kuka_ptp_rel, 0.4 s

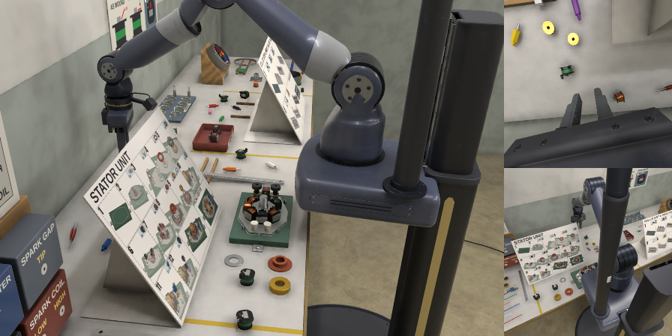R joints -2 62 59 0 58 -15, 640 19 911, 0 1 -100, -29 96 1, 25. Torso joints 587. Base. Camera 52 1118 1483, 19 -87 -46, -97 -22 2

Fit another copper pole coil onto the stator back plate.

PTP_REL {A1 -0.63, A2 0.79, A3 -1.16, A4 -0.01, A5 0.37, A6 0.64}
